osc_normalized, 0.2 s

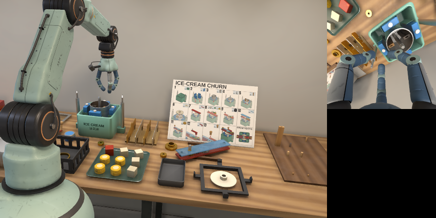R 526 -136 241, 0 -1 -100, 96 28 0, 32, tips 0 -24 147, 20 12 147, -21 12 147. Base. Camera -735 -312 679, 92 -6 -39, -5 -100 5

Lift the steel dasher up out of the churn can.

[0.150, 0.196, 0.013, 0.001, -0.003, 0.048, 0.55, 0.000, 0.000, 0.000, 0.000, 0.000, 0.000, 0.000, 0.000, 0.000, 0.000, 0.000, 0.000]
